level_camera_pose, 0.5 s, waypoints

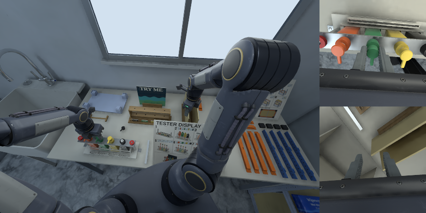R 168 586 419, 0 100 0, 58 0 82, 42. L -342 640 281, 1 100 0, 100 -1 -10, 23. Base. Head -25 52. Camera 797, 0 79 61, 100 0 0
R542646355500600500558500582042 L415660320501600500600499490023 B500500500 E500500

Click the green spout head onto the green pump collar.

L414659320501600500600499490036 E501500
